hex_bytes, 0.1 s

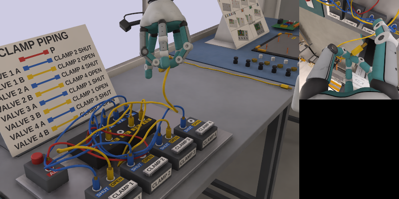R 39 280 716, 10 87 -48, 98 1 22, 0, tips 0 -7 133, 89 -29 145, 5 6 132, -6 6 133, -89 -29 145. Base. Camera 558, 0 45 89, 100 1 0

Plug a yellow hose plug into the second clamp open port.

8518AD7E874A7FF6A4FFF800800800800800800800800800800800800800800800800800800
